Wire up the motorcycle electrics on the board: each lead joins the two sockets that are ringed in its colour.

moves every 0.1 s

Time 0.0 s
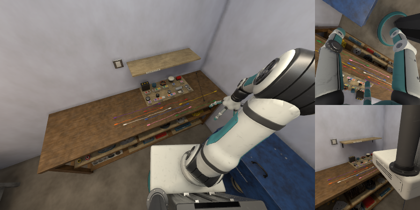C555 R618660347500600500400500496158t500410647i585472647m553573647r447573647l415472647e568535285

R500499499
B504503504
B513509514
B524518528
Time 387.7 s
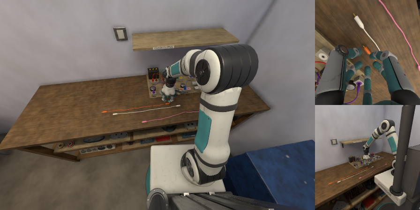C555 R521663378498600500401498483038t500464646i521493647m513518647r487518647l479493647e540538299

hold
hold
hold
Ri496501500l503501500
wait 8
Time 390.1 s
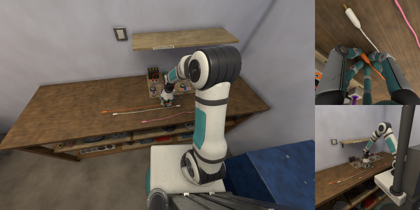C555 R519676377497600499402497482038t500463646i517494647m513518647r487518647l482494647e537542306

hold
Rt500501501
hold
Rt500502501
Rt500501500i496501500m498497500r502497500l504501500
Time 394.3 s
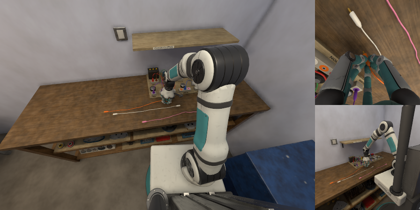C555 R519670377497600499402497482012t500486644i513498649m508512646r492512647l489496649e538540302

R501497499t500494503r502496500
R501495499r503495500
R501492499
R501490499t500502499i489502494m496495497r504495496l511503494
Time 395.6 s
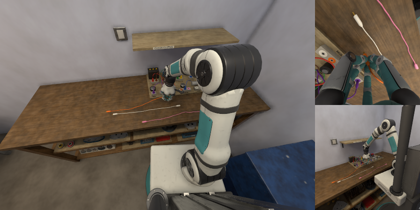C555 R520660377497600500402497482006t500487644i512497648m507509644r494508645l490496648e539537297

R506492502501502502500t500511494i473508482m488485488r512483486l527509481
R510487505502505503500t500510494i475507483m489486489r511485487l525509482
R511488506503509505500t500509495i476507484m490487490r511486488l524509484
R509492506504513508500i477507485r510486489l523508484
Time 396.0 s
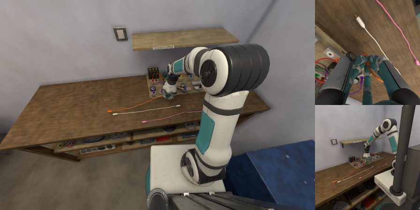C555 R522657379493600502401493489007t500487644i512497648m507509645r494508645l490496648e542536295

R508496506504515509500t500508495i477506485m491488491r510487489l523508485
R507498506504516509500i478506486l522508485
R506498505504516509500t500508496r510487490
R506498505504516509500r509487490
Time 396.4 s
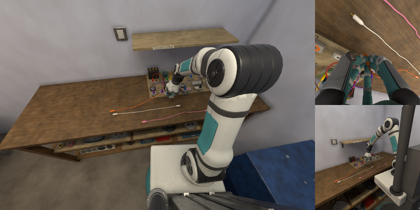C555 R525656382481598511403480511007t500487644i512497648m507509645r494508646l490496648e545535293

R505499505504516508500t500507496l522508486
R505500505503516508500
R505500505503516508500
R505500505503516508500
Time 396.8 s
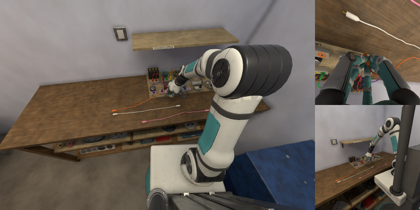C555 R526656385474594521411468533007t500486644i512497648m507509645r494508646l490496649e546535291

R505500505503516508500
R505500504503516508500
R505500505503517507500m492489492
R504501505503517507500
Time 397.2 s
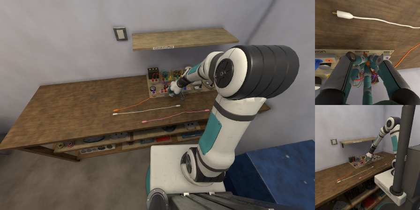C555 R528656388470590532426457551007t500486644i512497648m507509645r494508646l490496649e548534290

R504501506502517507500
R504502506502517507500
R504502507502517506500
R504503509502516506500
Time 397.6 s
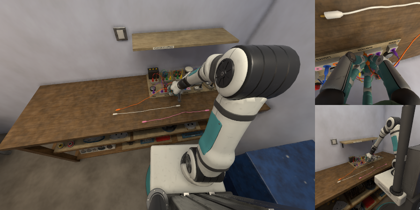C555 R529657391470586541443449565007t500487644i512497648m507509645r494508646l490496649e548534291

R503506511501512504500
R501509512501507502500
R500506508
hold
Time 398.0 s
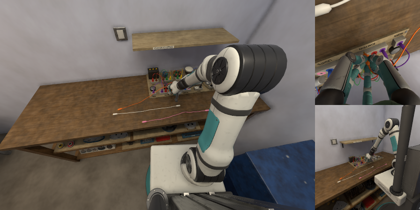C555 R530660396473584547457446572007t500487644i512497648m507509645r494508646l490496649e548536295

hold
hold
hold
R500501503
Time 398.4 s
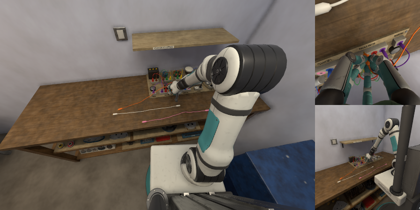C555 R530660397473584547456446572007t500487644i512497648m507509645r494508646l490496649e548536295

R499503508499500501500
R499503511
R499501512499500500500
R499499512
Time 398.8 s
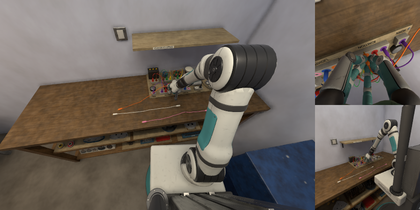C555 R529662401472584546457446572007t500487644i512497648m507509645r494508646l490496649e547538299

R499498512499500500500
R499499511
R499499509
R499498508
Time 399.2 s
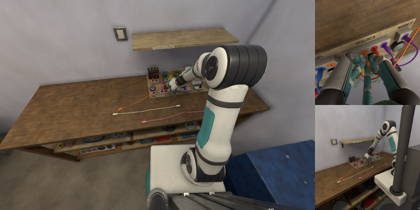C555 R528662406472585545457447573007t500487644i512497648m507509645r494508646l490496649e547540303

R499499507
R500499504
hold
hold
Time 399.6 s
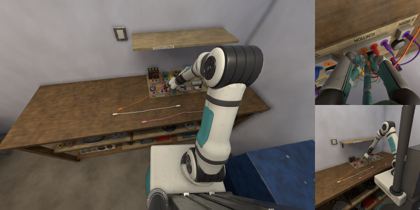C555 R528662408472585545457447573007t500487644i512497648m507509645r494508646l490496649e547540304

hold
hold
R501499499501501499500t500512493i473508481m488484487r513482485l528510480
R501499498502501499500t500513492i471508479m487482485r514481483l529510478
R501500498
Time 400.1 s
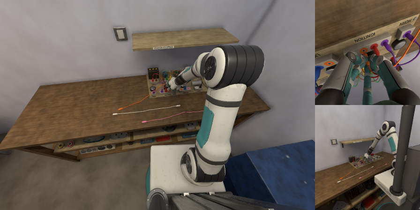C555 R528662408474585546457447573006t500487644i512497648m506509645r494508645l490496649e547540303

R501501499
R501503499
R501503499
R501503499
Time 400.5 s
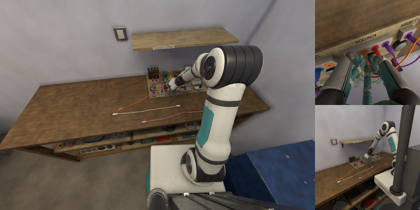C555 R528663408473585546457447573006t500487644i512497648m506509645r494508645l490496649e547541304

R501503499
R501503499
R501504499
hold
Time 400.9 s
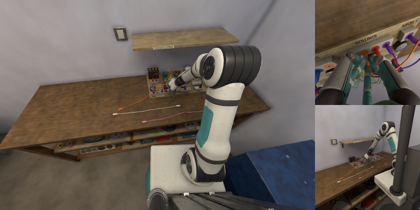C555 R528664408473584547457446572006t500487644i512498648m506509645r494508645l490497648e547541305

hold
hold
R500504499t500519487i462511467m482475475r519474473l538513466
R500506499t500521485i460512463m480473472r521471469l540514462
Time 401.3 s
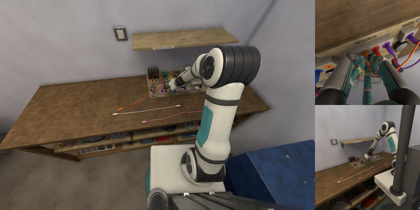C555 R528665408473584547457446573006t500488643i511498648m506509644r494508645l490497648e547541305

R500506500t500521484i459512462m480472471r521471468l541513461
R500507500
R500508501
R500508501
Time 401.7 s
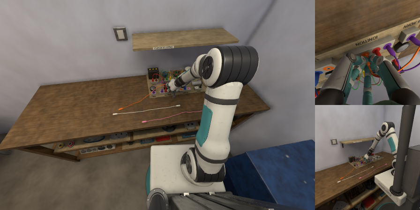C555 R528666409473584547457446572005t500489643i511499648m506509644r494508645l491497648e546542307

R500509501
R499511502
hold
hold
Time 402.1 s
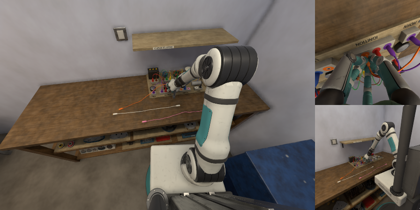C555 R528666409473584547457446572005t500489642i511499648m506510645r494509645l491498648e546542308

R500507501
R500504500
R501501499
R501499499
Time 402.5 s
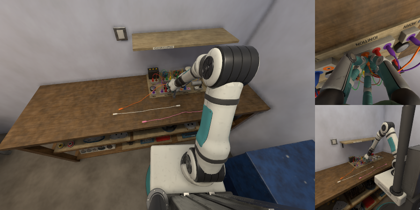C555 R528665408473585546457447573005t500489642i511499648m506509644r494508645l491497648e547542306

R501499499
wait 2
R501500499t500518488i463510467m482474474r519473472l537512466
R501501499t500508496i478505483m490486488r510485487l521507483
R501502499t500496502i499498495m501501499r499501498l499500495
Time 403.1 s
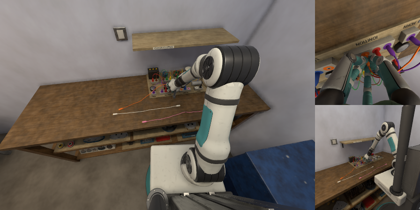C555 R528666408473584546457446573005t500489643i511499648m506509645r494508645l490497648e547542306

Rt500492504i507495499m505506502r494508501l491497498
R501501499t500491504i508495499m506507502r494508501l490497498
R501498499t500492504i508495501m506507503r494508502l491496501
R503493495t500497501i504498501m505505502r498503501l496498501
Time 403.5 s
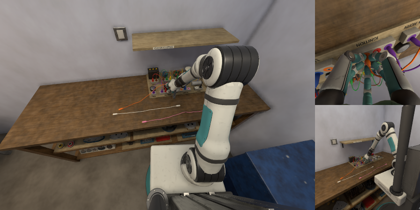C555 R528666408473585546457447573023t500480647i518494646m511515646r489516646l482494646e547542306

R505490490t500500499i501500501
R507486487t500501499i499501500r501499500l501501500
R509482486m499500500
R509475486m498498499
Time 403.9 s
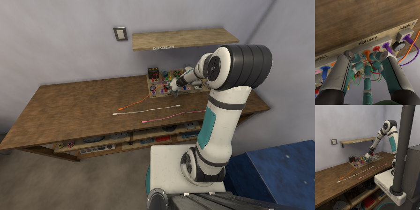C555 R531660403474584547457446573026t500480646i519494647m514518647r488516646l481494646e548538299

R507469485500502501500
R501465480498506504500
R492467475496510508500m499499500
R475479477492511510500
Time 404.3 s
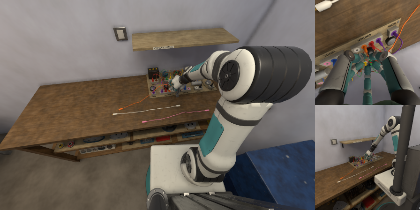C555 R531647395472584547466446577024t500480646i519494647m512516646r488516646l481494646e548532285

R462492484489510511500
R457500489487509510500
R459501490486510509500
R462500491486511508500
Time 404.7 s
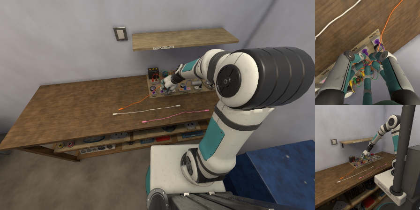C555 R515645390467587537483456588024t500480646i519494647m512516647r489516646l481494646e545532284

R465500491486511507500
R466501492487512506500
R466501492487513504500
R466500491486513503500
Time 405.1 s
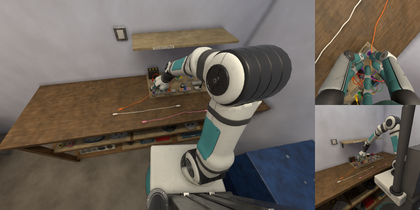C555 R498646385465591524505477597024t500480646i519494647m511516647r489516646l481494646e541533288

R467500491487513502500
R468500492487514501500
R467500492488515500500
R467500491489515499500
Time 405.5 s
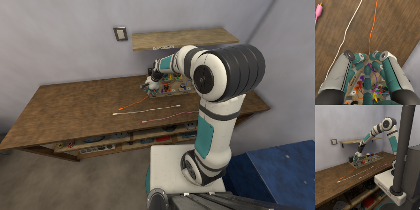C555 R485646382468594514523494597024t500480646i519494647m511516647r489516646l481494646e535536292

R467500491489515498500
R467500491490516497500
R466500491491516496500
R465500490492516495500
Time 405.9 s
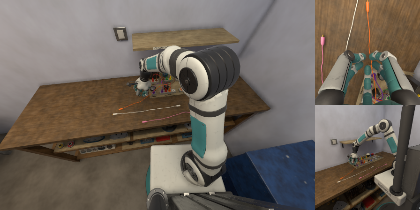C555 R468647378476597505548508588024t500480646i519494647m511516647r489516646l481494646e528539296

R464501489493517495500
R462500489495517495500
R461500489496517494500
R459500488497518494500
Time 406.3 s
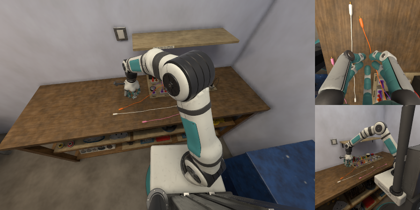C555 R452648373485599501569509572024t500480646i519494647m511516647r489516646l481494646e518543298

R456501487498518494500
R454506487500517494500
R456512487500516494500
R469521490500514494500
